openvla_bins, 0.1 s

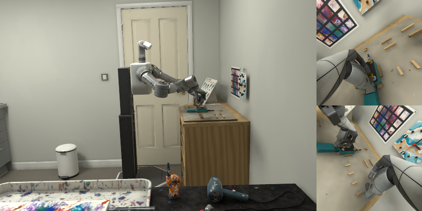R 350 -18 2268, 4 98 18, 83 -14 54, 6, tips 17 35 122, 18 67 124, 7 47 80, -10 44 71. L 369 5 2491, 4 98 19, -99 7 -14, 3, tips 17 -37 122, 19 -64 124, 7 -48 67, -11 -47 60. Base. Camera 1437, -4 -98 -18

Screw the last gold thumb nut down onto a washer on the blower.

128 128 128 128 128 128 15 128 128 128 128 128 128 128 128 128 128 128 128 128 128 128 128 128 128 0 128 128 128 128 128 128 128 128 128 128 128 128 128 128 128
